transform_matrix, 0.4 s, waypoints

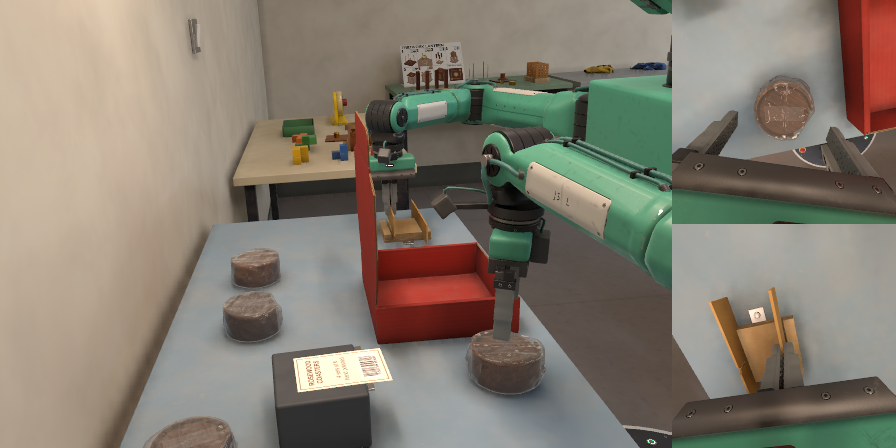R 498 -346 71, -1 0 -100, 100 -2 -1, 2. L 411 232 105, 4 -2 -100, -39 -92 0, 110. Base. Camera 645 960 492, -2 -95 -32, -100 4 -6
right matrix: 0.018 1.000 -0.007 0.498 1.000 -0.018 0.003 -0.346 0.003 -0.007 -1.000 0.071; gripper: 0.002
left matrix: 0.922 -0.385 0.043 0.411 -0.385 -0.923 -0.019 0.232 0.047 0.001 -0.999 0.105; gripper: 0.110
base: 0.000 0.000 0.000

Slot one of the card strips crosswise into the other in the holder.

right matrix: 0.297 0.955 -0.008 0.490 0.955 -0.297 -0.003 -0.352 -0.005 -0.007 -1.000 0.103; gripper: 0.000
base: 0.000 0.000 -0.001
